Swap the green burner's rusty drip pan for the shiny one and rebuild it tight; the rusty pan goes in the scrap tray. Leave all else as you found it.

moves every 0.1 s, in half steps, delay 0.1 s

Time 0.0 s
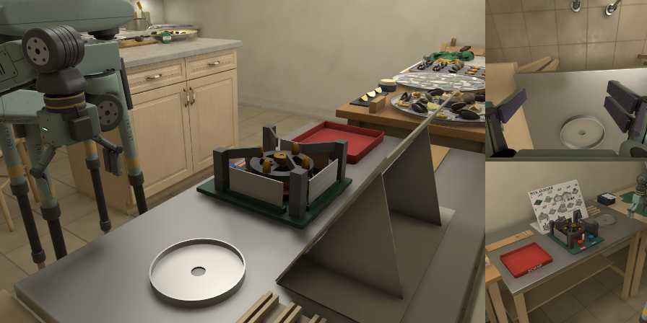C524 R427583413500600500564500577120e348551445

hold
B503503500
B510510500
B520518500
B528526500
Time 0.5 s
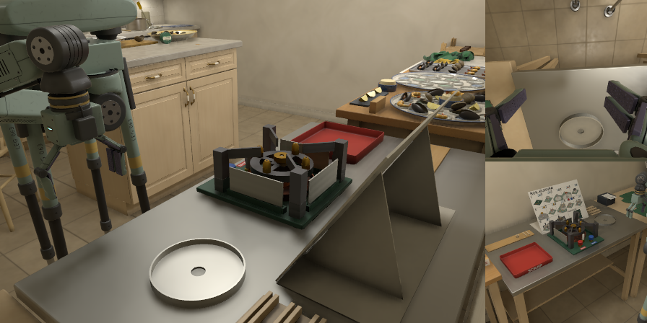C524 R431583413500600500564500577120e351551446

B534532500
B537536500
B536535500
B532531501
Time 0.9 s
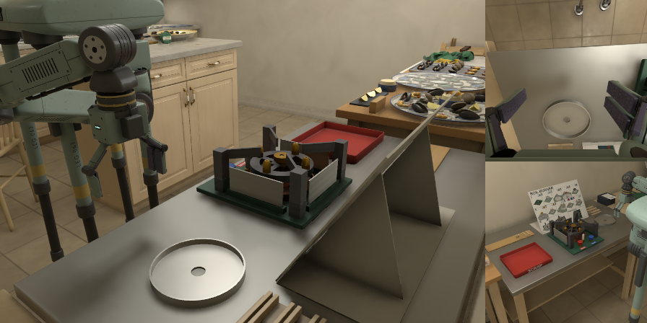C524 R452583415500600500564500577120e370552447

B526525500
B518517500
B508508500
hold
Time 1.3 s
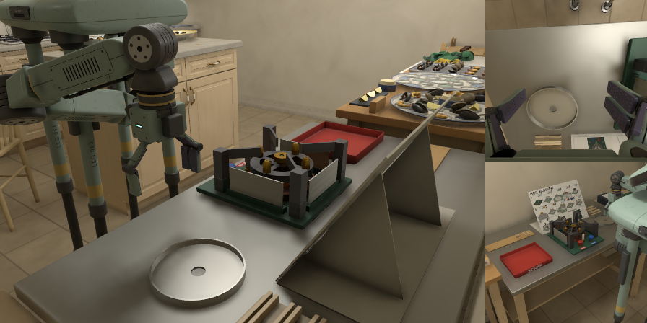C524 R466583416500600500564500577120e386551448

hold
hold
hold
hold
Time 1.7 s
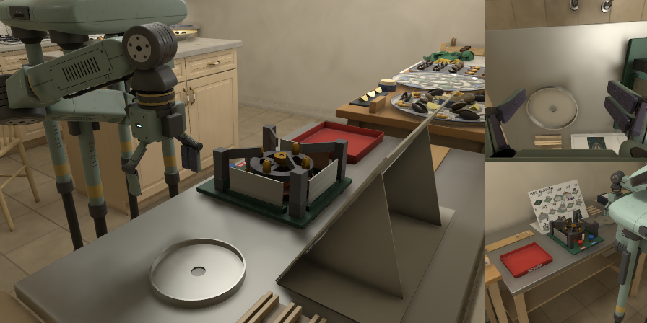C524 R465583416500600500564500577120e386551448

hold
R500476500e501462514
R502450504e506440520
R512428521e515442515
R526426542e523458506
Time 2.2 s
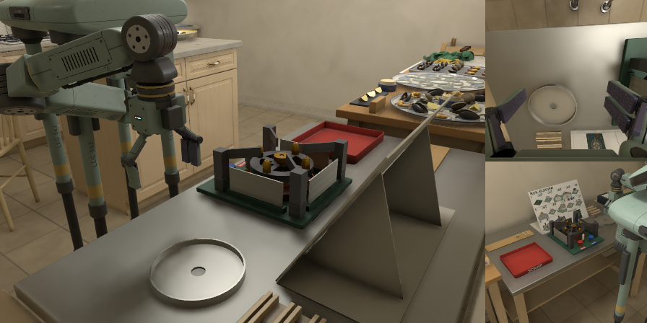C524 R466578416500600500564500577120e387545450

R542450566500498500500e526476496
R552478588500498500460e527490487
R559496597500498500460e531494483
R559500595502498500460e537492483
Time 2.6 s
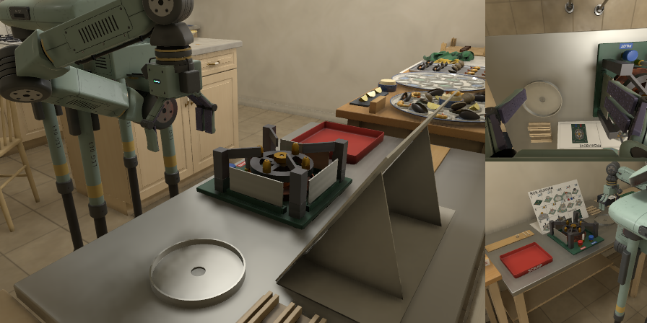C524 R474567429500600500563500577120e392539450

R559502597502498500460e545490482
R557502597502498500460e550488481
R559500597502498500460e560490476
R559500595502498500460e568490478
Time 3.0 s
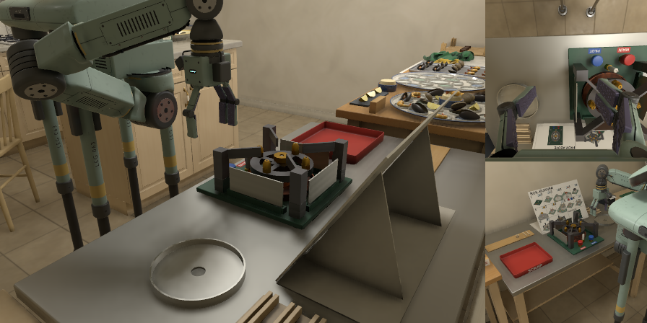C524 R487567450500600499562501578092e402536446

R559502597502498500461
R559500595500498500500
R559500595e587480490
R557500595502498498500e603504480
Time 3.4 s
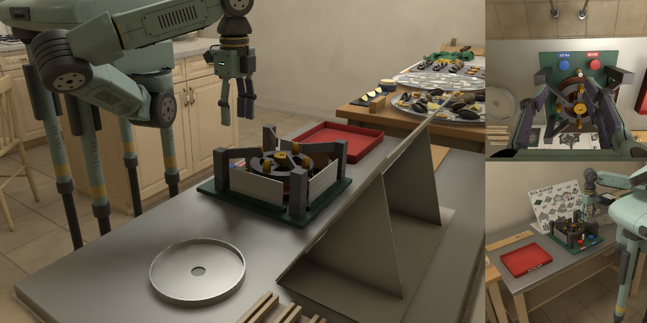C524 R499567471499600499561501579055e417530444

R557502595502496498500e611508486
R557500591e616510493
R545500572e591502502
R531502549
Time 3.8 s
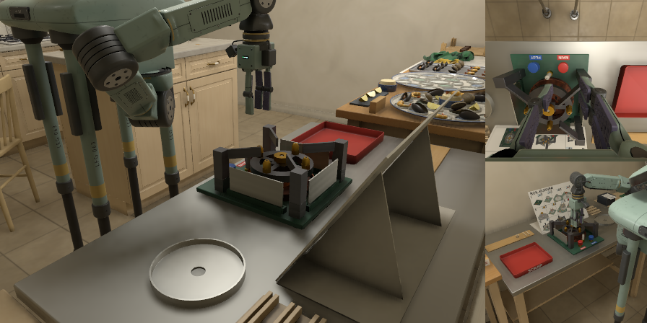C524 R511567491500600499560501580044e441531441

R514500525
hold
hold
hold
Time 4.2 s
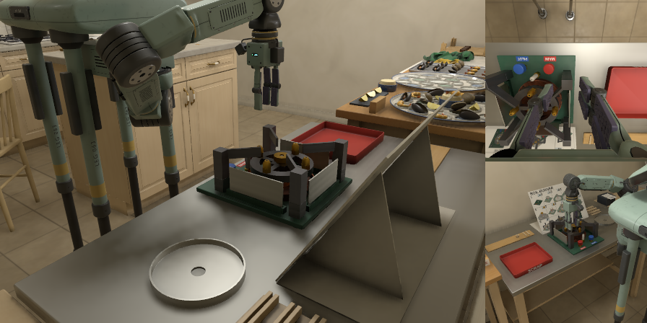C524 R515567498500600500560500580044e448529443

hold
R506516497
R510532495
R513550493
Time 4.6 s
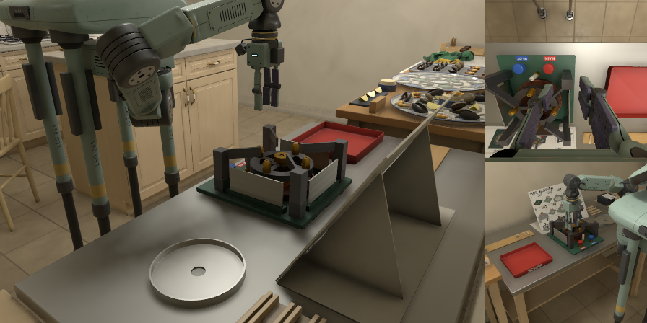C524 R516568497500600500560500580044e448530442

R513562493
R510564495
R502554498
R500540500e497512494
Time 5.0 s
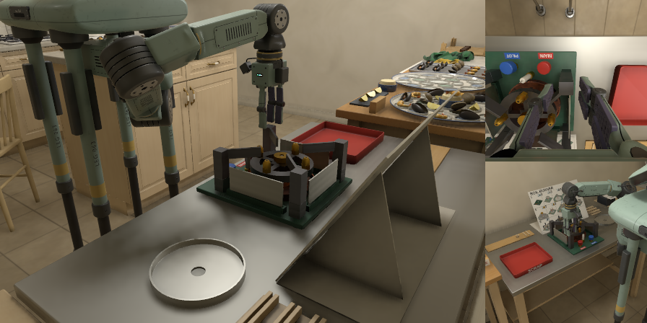C524 R518580496500600500560500580044e450535440

R500524500e496504498
R500512500
hold
hold
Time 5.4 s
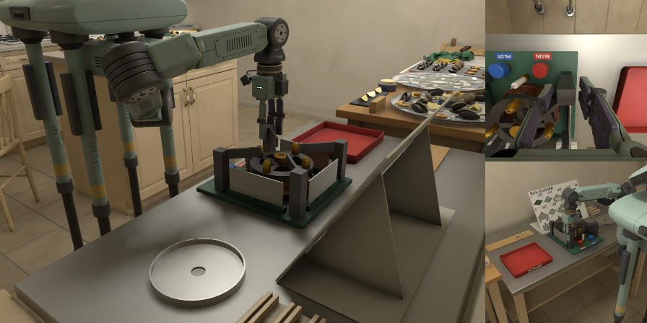C524 R518586496500600500560500580044e450537439

R500498500500500500471
hold
hold
hold
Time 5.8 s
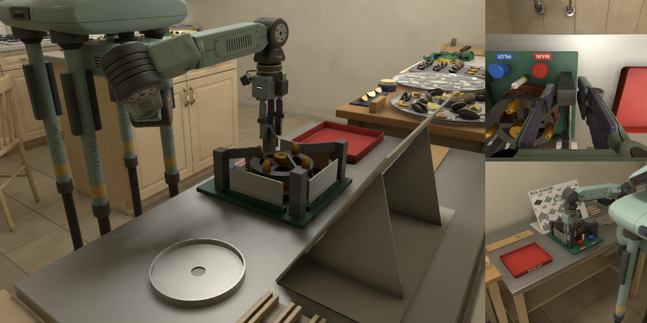C524 R518586496500600500560500580034e449537439

hold
hold
hold
hold
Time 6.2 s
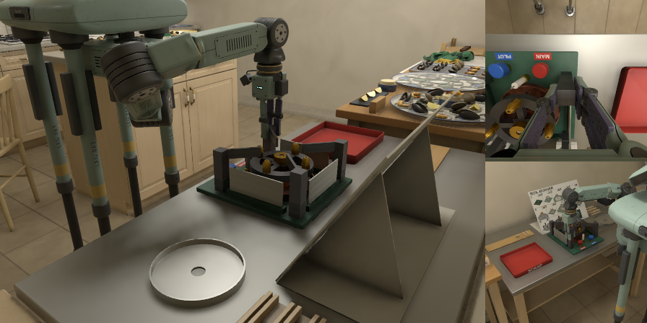C524 R518586496500600500560500580026e449537439

hold
hold
R500476500
R500448500
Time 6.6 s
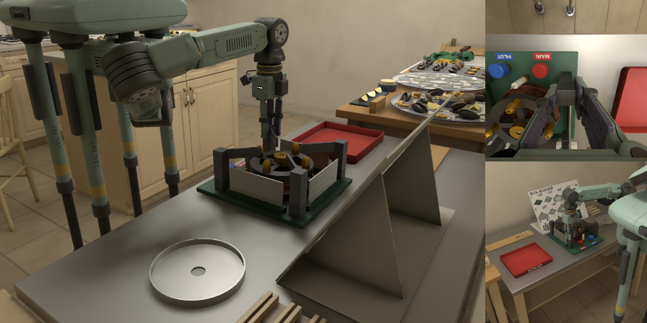C524 R518586496500600500560500580026e449537439

R502416500
R510396501500498500500
R540408500500496500500e544480520
R570438497500492500500e576500519
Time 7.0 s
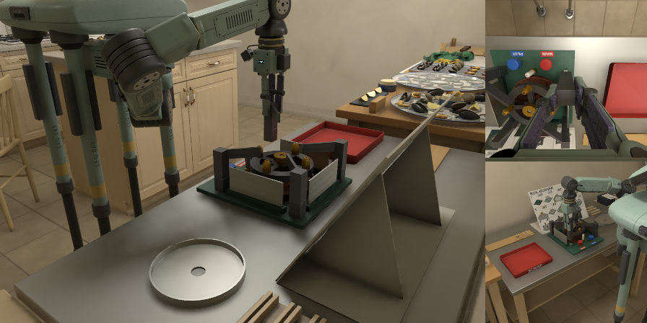C524 R520568496500600500559500581026e450532442

R596480497500490500500
R606510496500488498500
R608526498498488498500
R608530498498488498500
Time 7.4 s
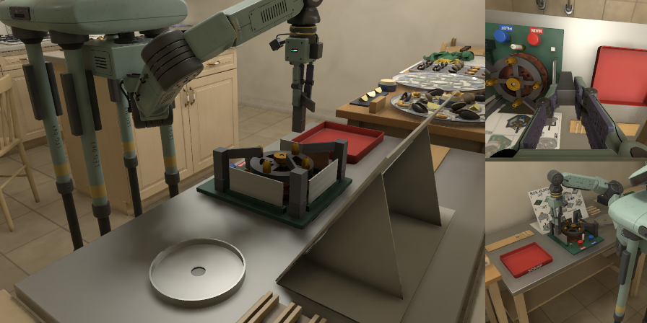C524 R540565495499600501553500585026e468533446

R612532498500488498500
R610530496500490498500
R610532496500490498500
R606532496498488496500
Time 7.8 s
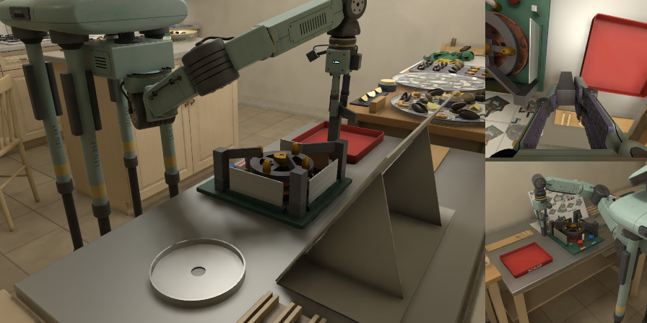C524 R564572494499600501545500589026e486538454

R602538497498488496500e565516554
R596546497498490498500e562518557
R570558497500492498500e543528534
R540564498
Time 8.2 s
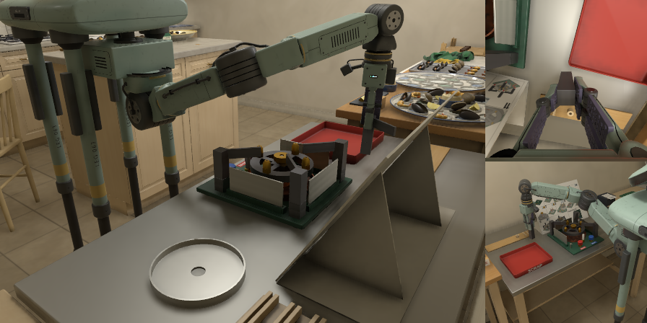C524 R585581494499600500538500592026e501542466

R518550496
R506528499
R500510500
hold
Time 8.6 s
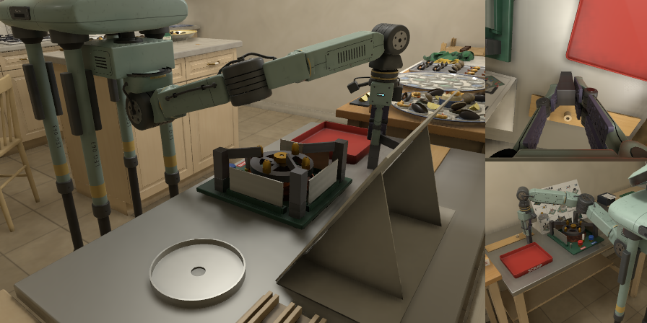C524 R589591494500600501537500593026e504548467

hold
R500502500500498500512
hold
hold
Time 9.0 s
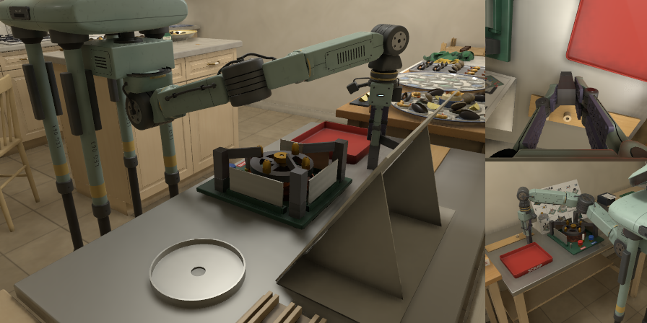C524 R589591494500600501536499593030e504548466

hold
R500496500
R500476500
R498450500
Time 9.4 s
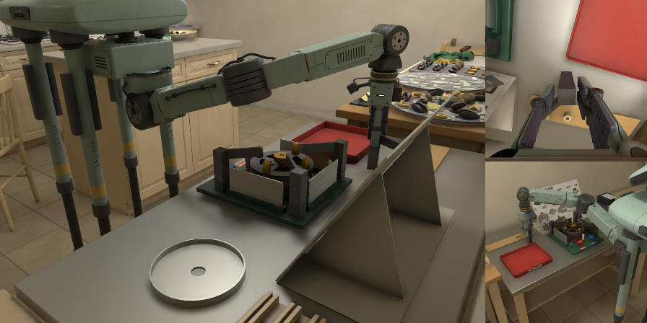C524 R589591494500600500536500593038e504548466

R496420496498502500500
R487406489500504500500
R460434464500510500500
R434476434500518500506
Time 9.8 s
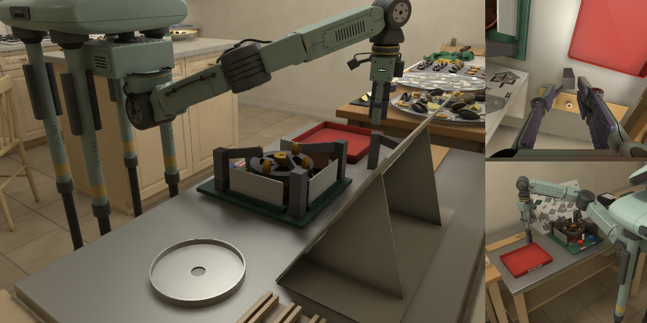C524 R586574492500600500538499592038e504541470

R420496419500520500500
R418500421500520500500
R419502423500522502500
R423506425500522502500
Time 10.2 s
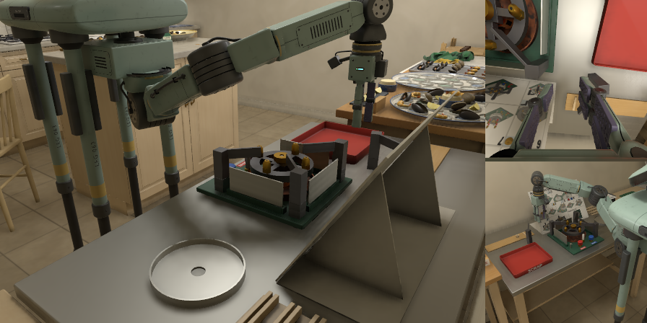C524 R570572476501600500552500586044e488538455

R443518445500514502500
R469528471500508502500
R489522489
R496510496
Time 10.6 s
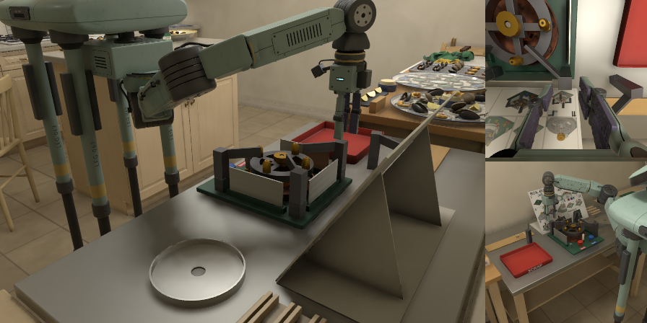C524 R559576466500600500560500580044e475539446

hold
R500500500
R502504500
R500522500
R498542502e493512491
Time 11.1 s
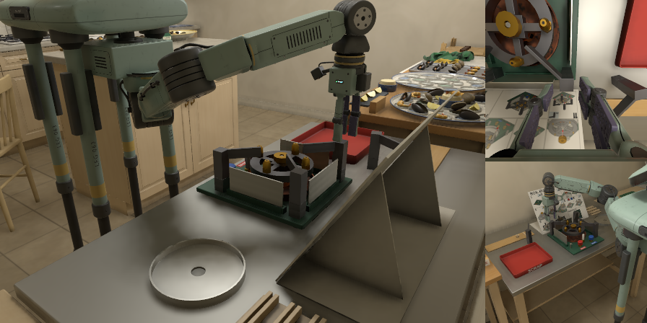C524 R559577466500600500560500580044e475540446

R500546502
R500534500
R500518500
hold
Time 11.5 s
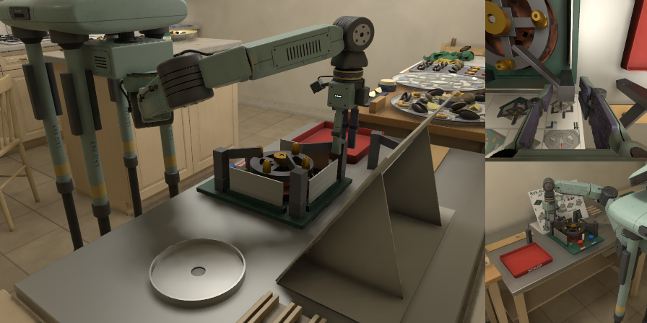C524 R559585466500600500560500580044e474543444

R500500500
R500500500502500500471
hold
hold
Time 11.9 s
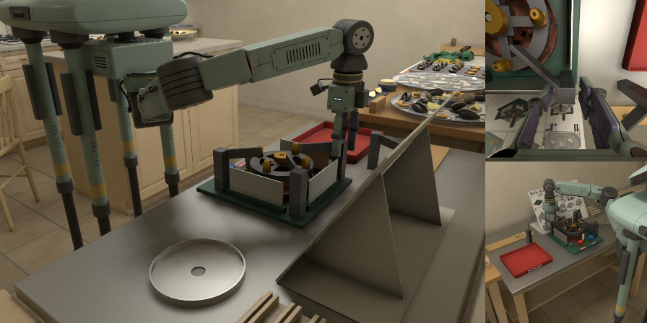C524 R559586466500600500560500580043e474543444

hold
hold
hold
hold
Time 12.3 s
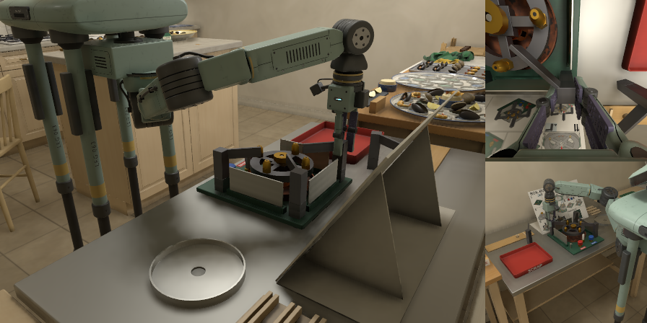C524 R559586466500600500560500580026e474544444

hold
hold
hold
hold
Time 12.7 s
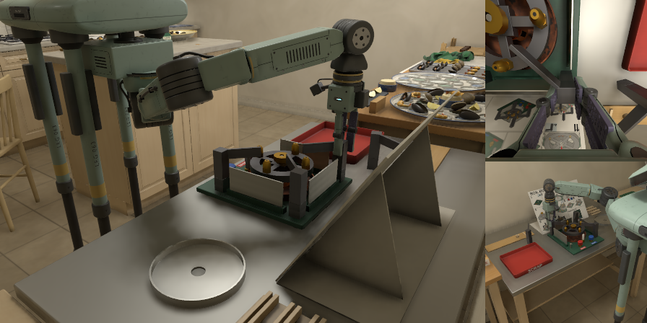C524 R559586466500600500560500580026e474544444

hold
R500480500
R500456500
R502426502
R507410505498504500500
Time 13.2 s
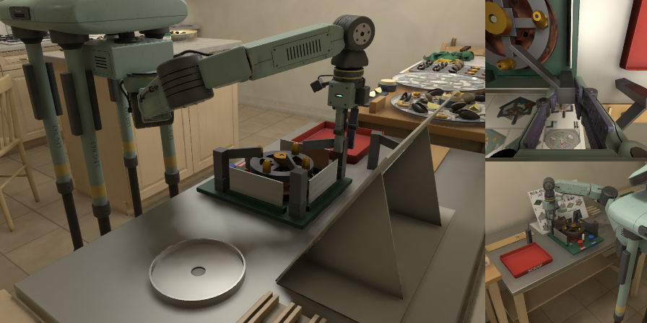C524 R559582466500600501560500580026e474542444

R517430514498516500500
R530466521500526500500
R538500523500532500500
R538518525500534500500
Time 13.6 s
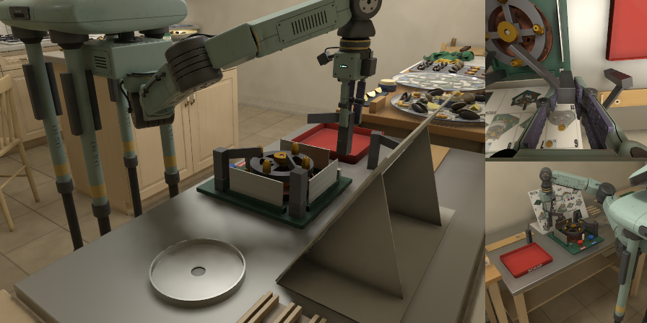C524 R563569468500600500568500573026e479536451

R539528527500534498500
R541536526500534498500
R538546525500532500500
R534556523500530500500
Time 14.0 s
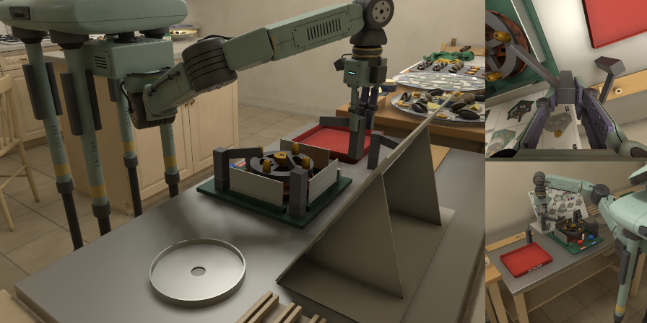C524 R571574473500600500583500556026e486537455

R522558516500520500500
R509552507500508500500
R502538502
R500518500
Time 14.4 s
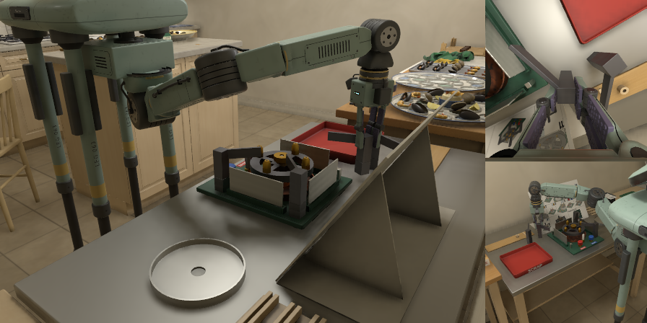C524 R577588477500600500592500540026e491542455

R498506502
hold
hold
hold
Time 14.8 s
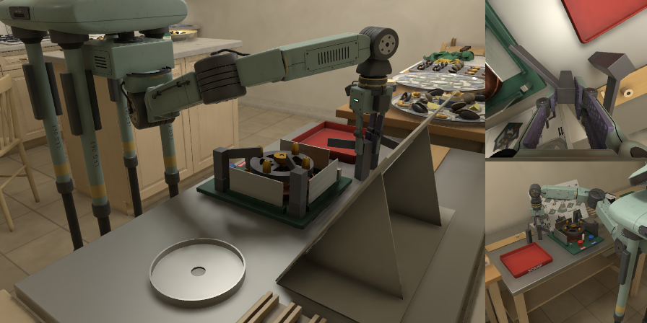C524 R577591477500600500592500540026e491544454

R500496500500500500500
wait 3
R500500500500500500512
hold
hold
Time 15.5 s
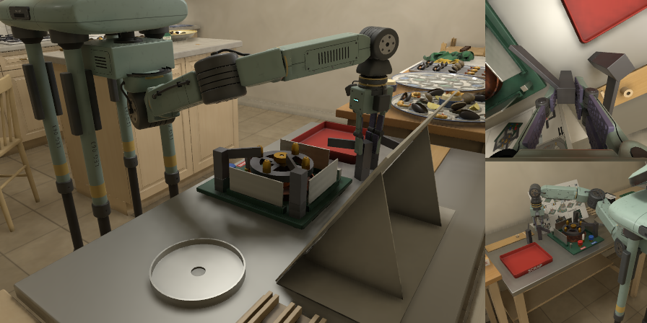C524 R577591477500600500592500540030e491544455

hold
R500492500
R498470500
R496442498
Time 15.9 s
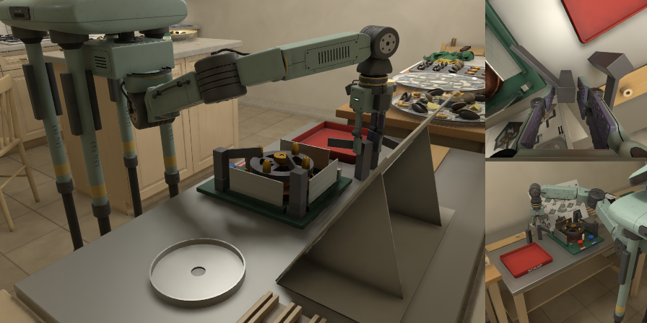C524 R577590477500600500592500540038e491543455

R494414497500504500500
R484404483500510500500
R464424461500522500500
R448456443500532500500
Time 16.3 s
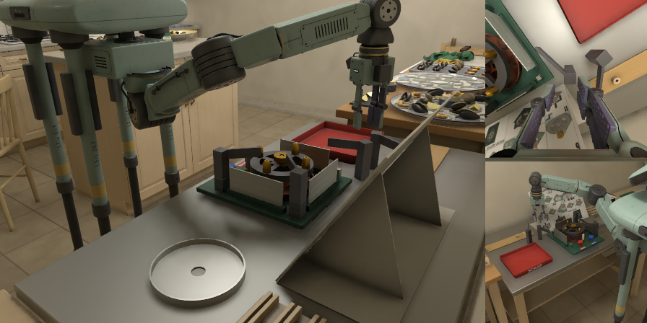C524 R574572475501600500594499535038e490536458

R440482435500538502500
R437494432500540502506
R437500432500540500500
R437500432500538500500
